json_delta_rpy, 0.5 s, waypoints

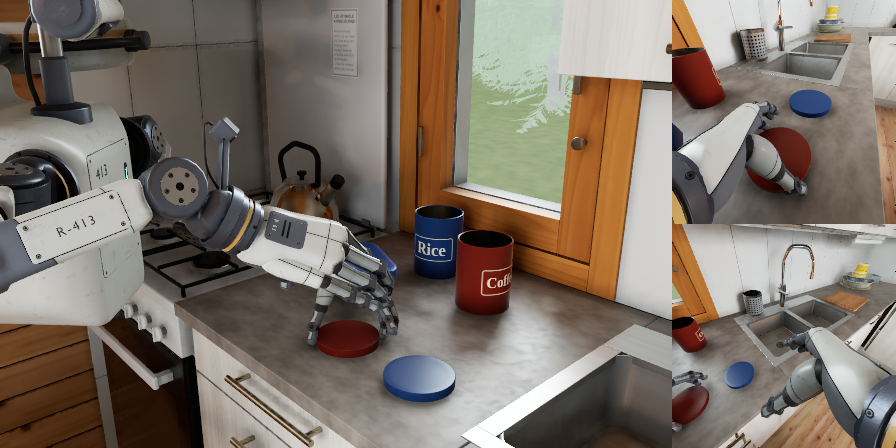R 438 -193 238, 22 56 -80, 97 -19 13, 96, tips 15 -12 123, 21 103 125, 4 106 126, -12 107 122, -28 104 103. L 433 79 20, 12 -58 -81, -99 -1 -14, 96, tips 15 14 121, 21 -119 116, 4 -119 118, -13 -99 121, -28 -116 93. Camera 507 -868 534, -9 94 -32, 100 9 -2

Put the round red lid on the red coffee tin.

{"right": {"thumb": {"thumb_x": -0.1, "thumb_y": -0.2, "thumb_z": 0.5}, "index": {"index_x": 0.1, "index_y": 2.9, "index_z": -1.1}, "middle": {"middle_x": 0.1, "middle_y": 0.2, "middle_z": 0.0}, "ring": {"ring_x": 0.1, "ring_y": 0.0, "ring_z": 0.0}, "little": {"little_x": 0.0, "little_y": 0.5, "little_z": 0.0}}, "left": {"position": {"x": 6.9, "y": 8.3, "z": 60.5}, "rotation": {"roll": 0.0, "pitch": 0.1, "yaw": 4.7}, "thumb": {"thumb_x": -2.1, "thumb_y": -9.2, "thumb_z": 2.7}, "index": {"index_x": -0.1, "index_y": -0.2, "index_z": -0.1}, "middle": {"middle_x": 0.0, "middle_y": -0.1, "middle_z": 0.0}, "ring": {"ring_x": 0.8, "ring_y": 8.3, "ring_z": 0.9}, "little": {"little_x": 0.1, "little_y": 0.0, "little_z": 0.0}}}
